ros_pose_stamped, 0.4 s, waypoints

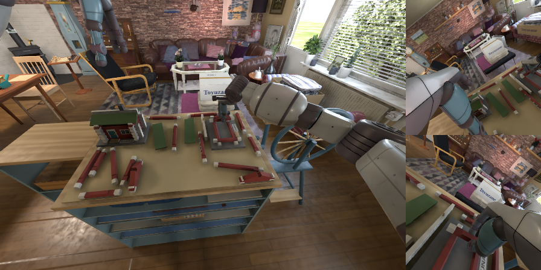R 880 -196 939, -1 0 -100, 100 -1 -1, 15, tips 21 41 153, 30 75 155, 6 76 154. L 671 192 1329, 0 0 -100, -100 0 0, 119, tips 22 14 152, 30 -130 154, 6 -130 154. Base. Head -6 42. Camera 214 -9 1415, 74 -8 -67, -11 -99 0
right_pose: {position: {x: 0.8805, y: -0.1964, z: 0.9386}, orientation: {x: -0.710, y: -0.704, z: 0.006, w: 0.004}}
right_gripper: {position: 0.0146}
right_thumb: {thumb_x: 0.0209, thumb_y: 0.0406, thumb_z: 0.1534}
right_index: {index_x: 0.0302, index_y: 0.0747, index_z: 0.1551}
right_middle: {middle_x: 0.0060, middle_y: 0.0765, middle_z: 0.1541}
left_pose: {position: {x: 0.6709, y: 0.1922, z: 1.3290}, orientation: {x: 0.707, y: -0.707, z: -0.002, w: 0.000}}
left_gripper: {position: 0.1190}
left_thumb: {thumb_x: 0.0215, thumb_y: 0.0136, thumb_z: 0.1519}
left_index: {index_x: 0.0299, index_y: -0.1296, index_z: 0.1536}
left_middle: {middle_x: 0.0058, middle_y: -0.1301, middle_z: 0.1545}
base: {forward: 0.0000, left: 0.0000, turn_left: 0.000}
head: {pan: -0.106, tilt: 0.735}

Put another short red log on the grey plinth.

right_pose: {position: {x: 0.8939, y: -0.1984, z: 0.9247}, orientation: {x: -0.707, y: -0.707, z: 0.001, w: -0.002}}
right_gripper: {position: 0.0000}
right_thumb: {thumb_x: 0.0233, thumb_y: 0.0599, thumb_z: 0.1475}
right_index: {index_x: 0.0291, index_y: 0.0618, index_z: 0.1512}
right_middle: {middle_x: 0.0062, middle_y: 0.0707, middle_z: 0.1516}
left_pose: {position: {x: 0.6700, y: 0.1919, z: 1.3297}, orientation: {x: 0.707, y: -0.707, z: -0.001, w: 0.001}}
base: {forward: 0.0000, left: 0.0001, turn_left: 0.000}
